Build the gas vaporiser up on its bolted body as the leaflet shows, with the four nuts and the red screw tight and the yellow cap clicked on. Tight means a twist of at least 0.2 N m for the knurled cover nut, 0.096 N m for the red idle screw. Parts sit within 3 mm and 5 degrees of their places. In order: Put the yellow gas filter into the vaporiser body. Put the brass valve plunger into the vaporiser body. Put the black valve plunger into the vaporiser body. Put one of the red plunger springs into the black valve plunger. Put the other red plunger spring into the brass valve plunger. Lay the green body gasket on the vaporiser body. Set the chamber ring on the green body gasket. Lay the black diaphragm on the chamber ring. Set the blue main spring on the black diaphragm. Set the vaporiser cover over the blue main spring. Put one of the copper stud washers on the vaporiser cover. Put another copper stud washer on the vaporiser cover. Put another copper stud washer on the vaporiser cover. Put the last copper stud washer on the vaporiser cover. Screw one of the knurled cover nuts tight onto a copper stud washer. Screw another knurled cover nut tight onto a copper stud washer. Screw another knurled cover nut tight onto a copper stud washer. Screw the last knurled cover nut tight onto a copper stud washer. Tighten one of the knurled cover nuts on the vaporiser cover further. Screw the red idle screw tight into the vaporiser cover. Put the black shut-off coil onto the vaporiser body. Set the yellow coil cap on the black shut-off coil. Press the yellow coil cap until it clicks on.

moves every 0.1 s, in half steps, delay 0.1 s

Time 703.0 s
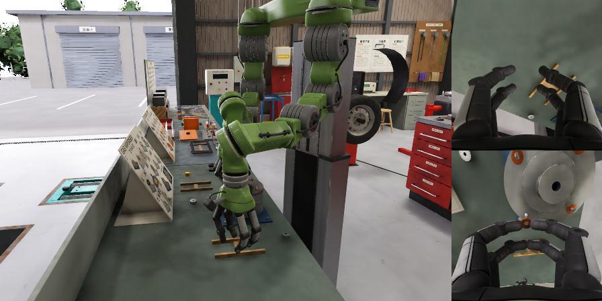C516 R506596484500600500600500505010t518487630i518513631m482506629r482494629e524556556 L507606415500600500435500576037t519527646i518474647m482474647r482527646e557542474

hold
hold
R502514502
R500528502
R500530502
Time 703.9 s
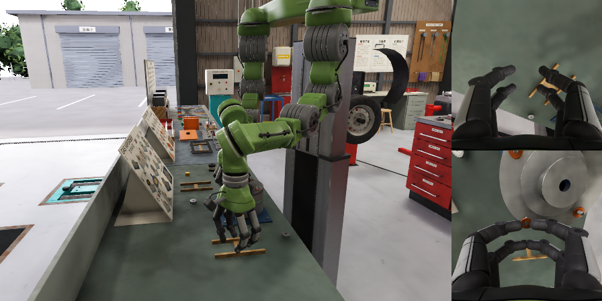C516 R506602484500600500600500505010t518487630i518513631m482506629r482494629e524558557 L507606415500600500435500576037t519527646i518474647m482474647r482527646e557542474

R500500502
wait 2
R500500502
R500502502
R500504502
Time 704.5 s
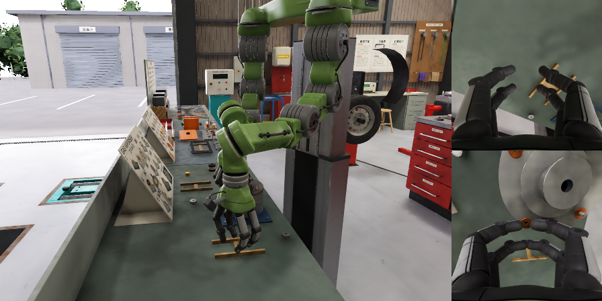C516 R506603484500600500600500505010t518487630i518513631m482506629r482494629e524558557 L507606415500600500435500576037t519527646i518474647m482474647r482527646e557542474

R501506504
R501508504
R501510504
R500508502
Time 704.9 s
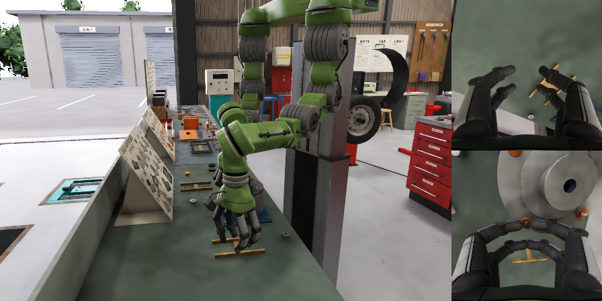C516 R506605484500600500600500505010t518487630i518513631m482506629r482494629e524559557 L507606415500600500435500576037t519527646i518474647m482474647r482527646e557542474

Rt500503499i500494497
hold
hold
hold
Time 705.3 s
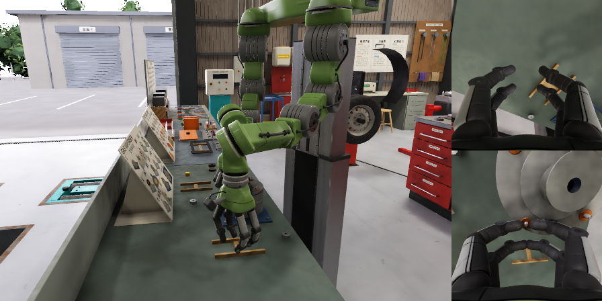C516 R506606484500600500600500505010t518487630i518513631m482506629r482494629e524559557 L507606415500600500435500576037t519527646i518474647m482474647r482527646e557542474

hold
R501498504
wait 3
Rt500501499i500497499m500498499r500502499
Rt500500499i500499500m500499500r500501500
Rt500499500i500501500m500501500r500499500
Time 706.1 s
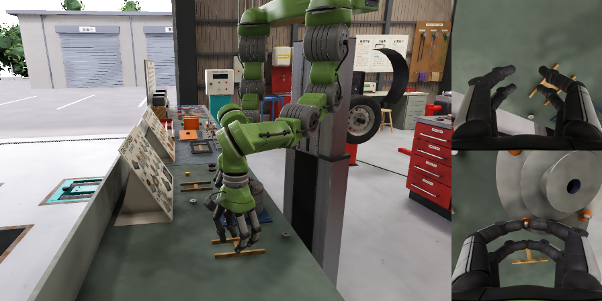C516 R506606484500600500600500505010t518487630i518513631m482506630r482493629e524559557 L507606415500600500435500576037t519527646i518474647m482474647r482527646e557542474

R501498504500498500500t500498500i500502500m500502500r500498500
Rt500497501i500503500m500502500r500498500
R501496504t500497500i500504500m500504500r500496500
R500476502t500493500i500508499m500512500r500489500
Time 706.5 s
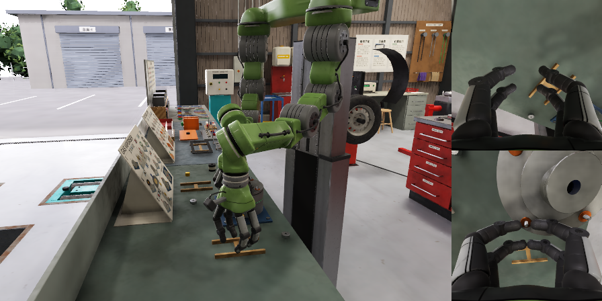C516 R506606484500600500600500506014t518485630i518514631m482508630r482492630e524559557 L507606415500600500435500576037t519527646i518474647m482474647r482527646e557542474

R500456502500502500500m500513500r500488500
R500462502
Ri500502500
hold
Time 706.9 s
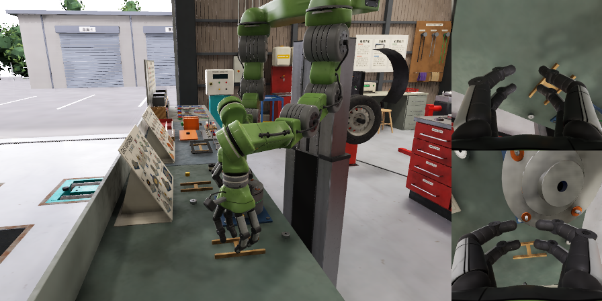C516 R506600484500600500600500505027t518478630i518521630m482520630r482480630e524557557 L507606415500600500435500576037t519527646i518474647m482474647r482527646e557542474

hold
Ri500500501m500501501r500499501
Rt500495506i500506506m500506506r500493506
Rt500481514i500522515m500522515r500478515
Rt500462516i500539516m500540516r500460516
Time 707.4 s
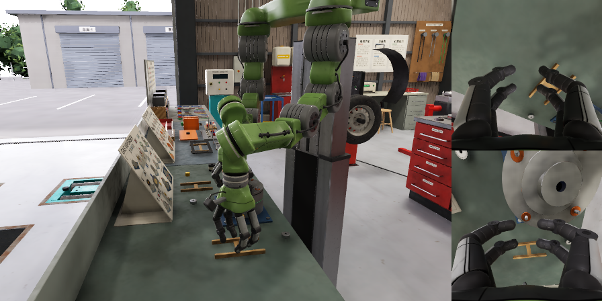C516 R506600484500600500600500505036t518474635i518526635m482526634r482474634e524557556 L507606415500600500435500576037t519527646i518474647m482474647r482527646e557542474

Rt500460509i500543509m500543509r500457509
hold
Rt501485498i500513498m500513498r500487498
Rr500496499
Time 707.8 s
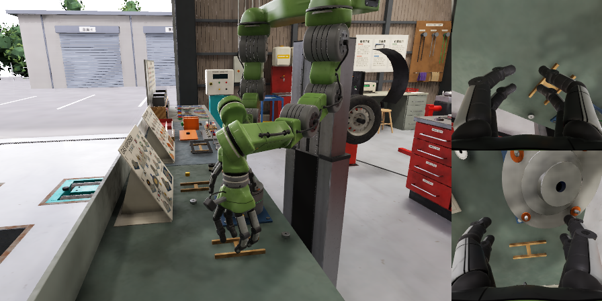C516 R506600484500600500600500505125t518431647i518572647m482572647r482428647e524557556 L507606415500600500435500576037t519527646i518474647m482474647r482527646e557542474

hold
R501492504500498500500t500505500i500498500m500497500r500503500
R497462507500488500500t500513500i500492500m500492500r500509500
R493430514500476500500t500513500i500488500m500488500r500512500
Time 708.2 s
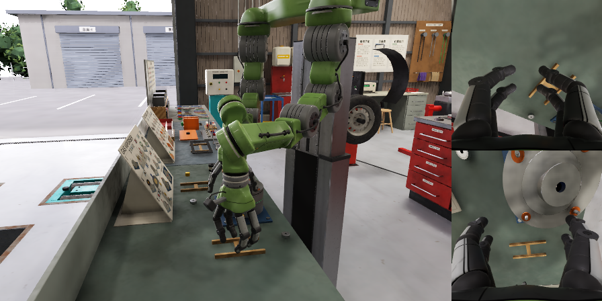C516 R506598484500600500600500507126t519430647i518572647m482571647r482429647e524557556 L507606415500600500435500576037t519527646i518474647m482474647r482527646e557542474

R474422536500466500500t500509500i500489500m500489500r500511500e494446520
R455438562500462500500t500506500i500489500m500489500r500511500e494440544 Le498502498
R439464583500460500500t500504500i500489500m500489500r500511500e496448562
R431488595502460500500t500504500i500489500m500489500r500511500e499466567
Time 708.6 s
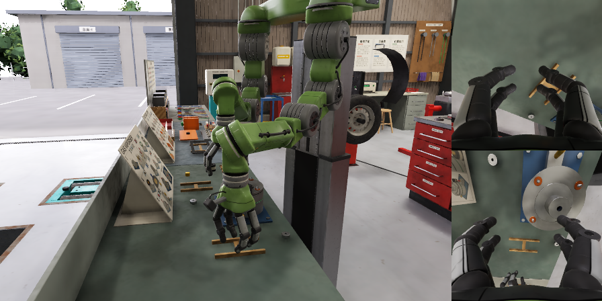C516 R500585492500600499595500530098t519443647i518557647m482556647r482444647e523548561 L507606415500600501435500576037t519527646i518474647m482474647r482527646e557542474

R428496598502460500500t500505500i500489500m500489500r500511500e502476563
R427498596502460502500t500507500i500489500m500489500r500511500
R427498592500460502500t500508500i500489500m500488500r500511500
R422498589500458502500t500509500i500489500m500488500r500512500
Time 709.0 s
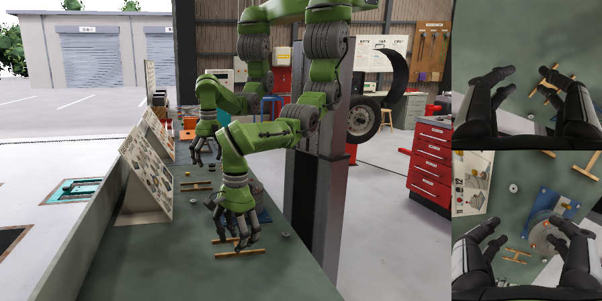C516 R483584514500600499581500559074t519451647i518541647m482541647r482459647e524542576 L507606415500600500435500576037t519527646i518474647m482474647r482527646e557543474

R412498583502458502500t500509500i500488500m500488500r500512500
R407498578502460502500t500509500i500488500m500488500r500512500
R405498574500460502500t500510500i500487500m500488500r500513500
R407498574500460502500t500512500i500487500m500487500r500513500e467498498
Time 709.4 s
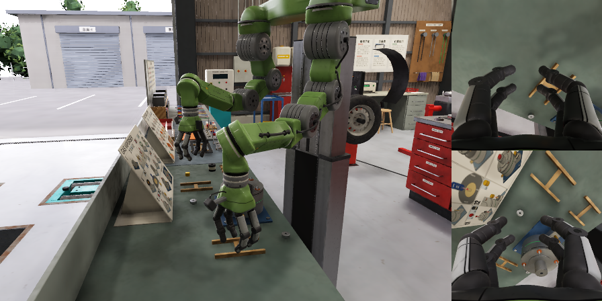C516 R465584529501600499561500579047t519463647i518527647m482526647r482474647e521539579 L507606415500600500435500576037t519527646i518474647m482474647r482527646e557543474

R412498583502460502500t500512500i500492500m500493500r500506500e470500502
R425496592502460502500t500512500i500494500m500494500r500506500e475502509
R439494602500460502500t500513500i500496500m500496500e483498516
R449498610500460502500t500503499i500493498m500493498r500507498e487502519
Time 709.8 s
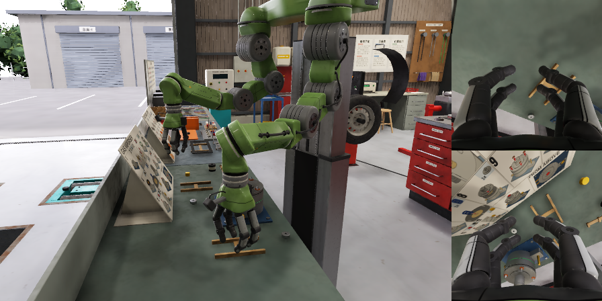C516 R450583544501600500539500592025t519477647i518518647m482518647r482482647e516539580 L507606415500600500435500576037t519527646i518474647m482474647r482527646e557543474

R455498613500460502500t500502500i500498500m500498500r500502500e488500521
R455498613500460502500t500502500i500498500m500499500r500502500
R452498609502460502500t500506499i500495498m500495498r500505498
R445498605502460502500t500502500i500501500m500501500r500499500
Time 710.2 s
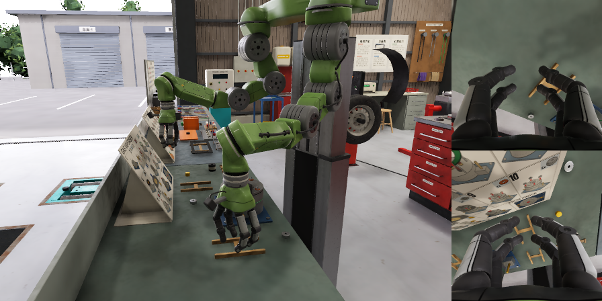C516 R440583567500600499512501599016t519482647i518514647m482515647r482486647e514538584 L507606415500600500435500576037t519527646i518474647m482474647r482527646e557543474

R439498602502460502500t500501500
R432496599502460502500
R430496598502468502500
R433502593500478502500
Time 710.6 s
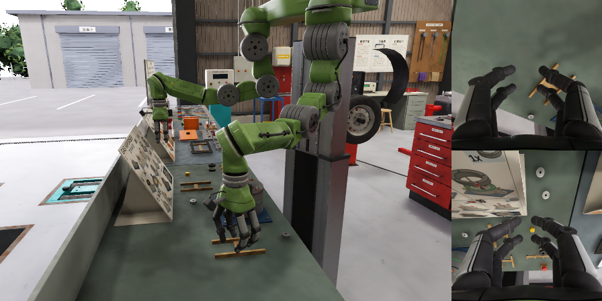C516 R427583587501600500483501599015t519484646i518515647m482515646r482485647e504534588 L507606415500600500435500576037t519527646i518474647m482474647r482527646e557543474

R449532571500478502500
R468566545500474502500
R486594521500478502500
R497608507501484504500
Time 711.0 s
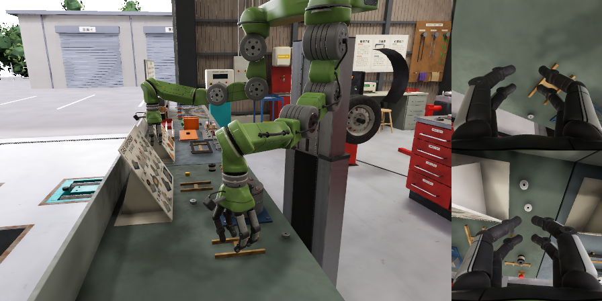C516 R417592600501600499467501594015t519484646i518516647m482515646r482484647e494534593 L507606415500600500435500576037t519527646i518474647m482474647r482527646e557543474

R502614500
R504610497
R502590498
R502568498
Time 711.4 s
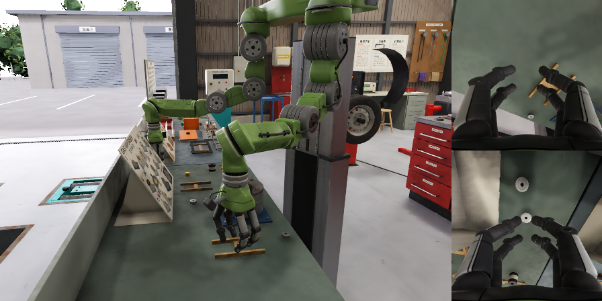C516 R417615601501600500462501593015t519484646i518516647m482515646r482484647e493542593 L507606415500600500435500576037t519527646i518474647m482474647r482527646e557543474

R502536498
R504512497500500502500
hold
hold
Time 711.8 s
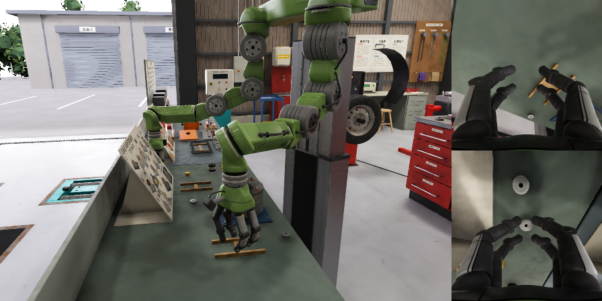C516 R417621601500600500462500593015t519484646i518516647m482515646r482484647e493545593 L507606415500600500435500576037t519527646i518474647m482474647r482527646e557543474

hold
hold
R502500500
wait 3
R502512500
